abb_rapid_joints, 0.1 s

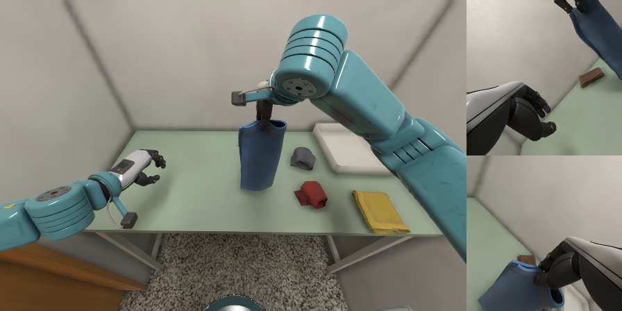R joints 82 26 -54 121 42 -115 69, 494 -111 1119, 14 -1 -99, 99 -6 14, 1, tips 15 34 126, 22 50 125, 3 49 126. L joints 68 69 -84 140 2 -53 79, 469 182 987, 47 -16 -87, -82 30 -49, 20, tips 15 -29 124, 21 -64 125, 4 -64 125. Torso joints 309. Base. Head -5 46. Camera 148 -7 1365, 69 -6 -72, -9 -100 0
T_ROB_R: MoveAbsJ [81.7,26.4,-53.7,121.3,42.0,-115.2,68.6], vmax, fine, tool0;
T_ROB_R: g_MoveTo 0.9;
T_ROB_R: Set_thumb [14.6,33.6,126.1];
T_ROB_R: Set_index [21.7,49.6,125.5];
T_ROB_R: Set_middle [2.6,49.5,125.5];
T_ROB_L: MoveAbsJ [68.2,68.9,-84.4,139.5,1.9,-52.6,78.9], vmax, fine, tool0;
T_ROB_L: g_MoveTo 20.1;
T_ROB_L: Set_thumb [15.2,-29.2,123.9];
T_ROB_L: Set_index [21.5,-64.2,125.1];
T_ROB_L: Set_middle [4.2,-64.3,124.9];
Set_torso [308.7];
Set_base [0.0,0.0,0.0];
Set_head [-5.0,46.0];

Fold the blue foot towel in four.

T_ROB_R: MoveAbsJ [81.8,26.4,-53.7,121.2,42.0,-115.2,68.6], vmax, fine, tool0;
T_ROB_R: g_MoveTo 0.0;
T_ROB_R: Set_thumb [19.3,73.3,107.9];
T_ROB_R: Set_index [17.8,25.7,113.5];
T_ROB_R: Set_middle [4.8,39.3,119.5];
T_ROB_L: Set_thumb [15.3,-29.0,124.0];
T_ROB_L: Set_index [21.5,-63.7,125.1];
T_ROB_L: Set_middle [4.3,-64.4,124.8];
Set_base [0.1,-0.1,0.0];
